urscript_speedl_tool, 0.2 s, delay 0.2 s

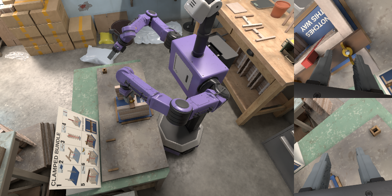R -259 757 862, -65 75 -11, 15 27 95, 48. L -122 830 556, 1 100 0, -59 0 -81, 40. Base. Camera 1042, -2 83 56, 100 2 0

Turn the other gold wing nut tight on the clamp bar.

speedl(in_tool([0.000, 0.000, 0.000, 0.00, 0.00, 0.00]), a=5) # right
rq_move(126) # right
speedl(in_tool([0.035, 0.014, 0.014, 0.02, 0.00, -0.12]), a=5) # left
rq_move(146) # left
set_base([0.000, 0.000, 0.00])
